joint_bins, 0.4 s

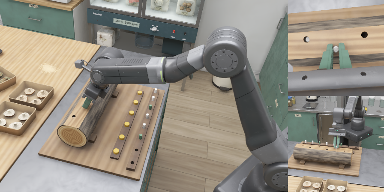R joints 57 46 61 2 50 -4, 390 -611 148, 24 -31 -92, -81 -59 -1, 10. Torso joints 451. Camera 773 69 838, -54 -55 -64, -76 65 9

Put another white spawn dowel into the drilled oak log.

128 128 128 128 128 128 59 128
